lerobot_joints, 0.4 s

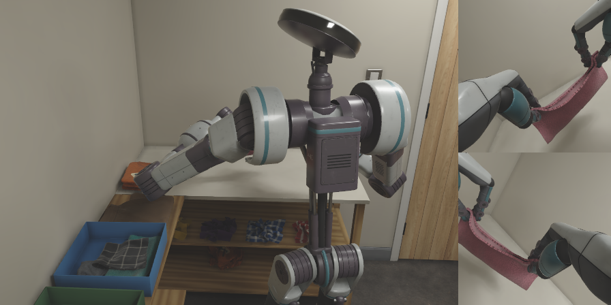R joints 37 28 -30 116 14 -66 28, 724 -89 1065, 41 10 -90, 87 23 43, 1, tips 23 42 154, 32 63 155, 6 64 154. L joints 46 43 -44 117 18 -60 45, 717 127 1062, 41 -9 -91, -88 21 -42, 1, tips 21 -41 153, 30 -62 155, 3 -63 155. Torso joints 561. Base. Camera -1146 514 1815, 90 -18 -41, -19 -98 0
{"right_j1.pos": 36.9, "right_j2.pos": 27.7, "right_j3.pos": -30.3, "right_j4.pos": 115.6, "right_j5.pos": 14.3, "right_j6.pos": -65.9, "right_j7.pos": 28.3, "right_grip.pos": 1, "right_thumb_x.pos": 22.8, "right_thumb_y.pos": 42.5, "right_thumb_z.pos": 154.3, "right_index_x.pos": 31.5, "right_index_y.pos": 63.3, "right_index_z.pos": 155.2, "right_middle_x.pos": 5.9, "right_middle_y.pos": 64.2, "right_middle_z.pos": 154.0, "left_j1.pos": 45.7, "left_j2.pos": 42.8, "left_j3.pos": -44.4, "left_j4.pos": 116.9, "left_j5.pos": 17.6, "left_j6.pos": -60.5, "left_j7.pos": 44.6, "left_grip.pos": 1, "left_thumb_x.pos": 20.6, "left_thumb_y.pos": -41.2, "left_thumb_z.pos": 153.4, "left_index_x.pos": 29.6, "left_index_y.pos": -61.9, "left_index_z.pos": 154.7, "left_middle_x.pos": 3.4, "left_middle_y.pos": -63.0, "left_middle_z.pos": 155.0, "t1.pos": 561.2, "forward.pos": 0.0, "left.pos": 0.0, "turn_left.pos": 0.0}

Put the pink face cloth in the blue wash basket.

{"right_j1.pos": 36.9, "right_j2.pos": 27.7, "right_j3.pos": -30.3, "right_j4.pos": 115.7, "right_j5.pos": 14.3, "right_j6.pos": -66.0, "right_j7.pos": 28.2, "right_grip.pos": 0, "right_thumb_x.pos": 26.0, "right_thumb_y.pos": 80.0, "right_thumb_z.pos": 138.4, "right_index_x.pos": 27.7, "right_index_y.pos": 38.6, "right_index_z.pos": 143.5, "right_middle_x.pos": 6.7, "right_middle_y.pos": 53.9, "right_middle_z.pos": 148.6, "left_j1.pos": 45.7, "left_j2.pos": 42.8, "left_j3.pos": -44.4, "left_j4.pos": 116.9, "left_j5.pos": 17.6, "left_j6.pos": -60.6, "left_j7.pos": 44.6, "left_grip.pos": 0, "left_thumb_x.pos": 24.9, "left_thumb_y.pos": -76.6, "left_thumb_z.pos": 139.0, "left_index_x.pos": 27.8, "left_index_y.pos": -38.5, "left_index_z.pos": 143.2, "left_middle_x.pos": 6.5, "left_middle_y.pos": -50.7, "left_middle_z.pos": 148.4, "t1.pos": 561.2, "forward.pos": 10.2, "left.pos": 5.3, "turn_left.pos": 12.4}
